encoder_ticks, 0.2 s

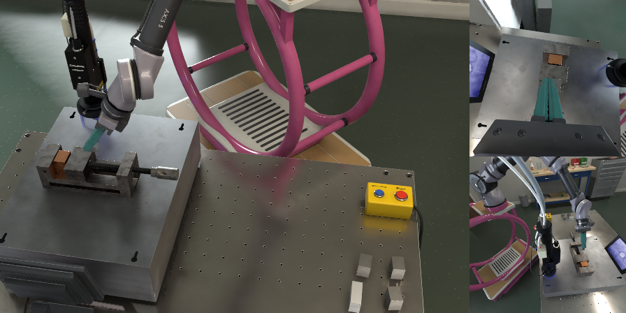R joints 63 63 -11 81 142 -34 114, 363 -824 295, -38 -42 -83, -74 67 0, 0. Camera 1420 -1153 1269, -59 42 -70, 59 81 -1
2760,2769,1921,2965,3667,1661,3347,0

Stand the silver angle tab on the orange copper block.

2809,2796,1957,2909,3667,1614,3357,0
